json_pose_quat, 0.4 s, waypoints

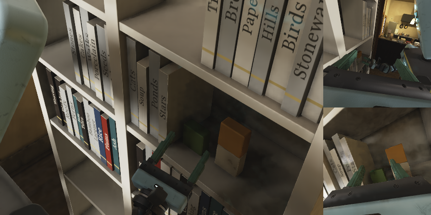R 496 -87 89, 93 18 32, 23 -96 -13, 72. L 328 203 362, 23 -97 -12, -97 -22 -7, 110. Camera 77 -428 693, 52 52 -68, 71 -70 1
{"right": {"position": [0.496, -0.087, 0.089], "rotation": [0.133, -0.582, -0.015, -0.802], "gripper": 0.072}, "left": {"position": [0.328, 0.203, 0.362], "rotation": [0.394, 0.571, -0.484, 0.533], "gripper": 0.110}}

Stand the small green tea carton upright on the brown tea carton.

{"right": {"position": [0.538, -0.054, 0.045], "rotation": [0.057, -0.728, -0.061, -0.680]}}
